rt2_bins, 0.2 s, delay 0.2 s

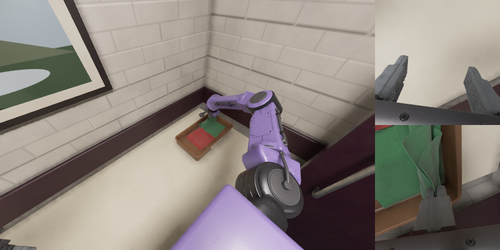R 530 -675 101, 29 -33 -90, 95 3 30, 2. L 431 285 262, 0 0 -100, 70 71 0, 80. Base. Head -43 46. Camera 109 -55 755, 51 -48 -72, -68 -73 0

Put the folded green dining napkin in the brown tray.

0 119 128 122 128 127 128 255 128 128 128 128 128 128 37 128 128 128 128 128
